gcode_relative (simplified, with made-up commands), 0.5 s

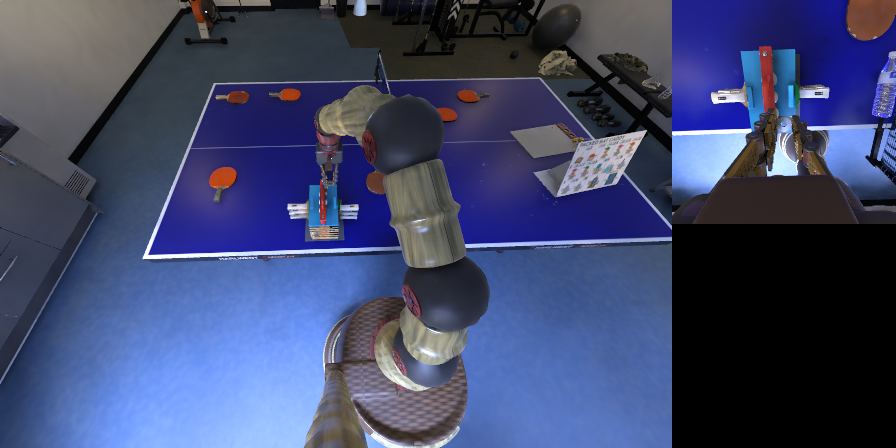R 648 185 327, 0 0 -100, -1 -100 0, 21. Base. Head -3 60. Camera 47 194 1037, 49 -3 -87, -5 -100 0

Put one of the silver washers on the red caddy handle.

G91 G1 X1.0 Y0.4 Z-0.7 A0.0 B0.0 C0.0 S16.8
M100 (base) 39.6 15.8 0.0
